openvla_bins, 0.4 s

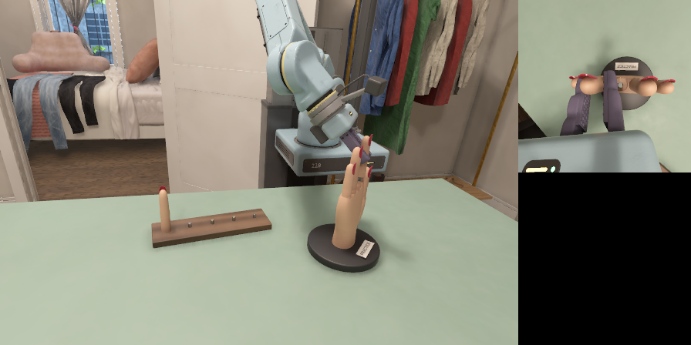R 183 -31 559, 63 78 4, -39 36 -85, 16. Camera 1178, 4 -92 -40

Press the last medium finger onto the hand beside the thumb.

128 134 131 128 128 128 0
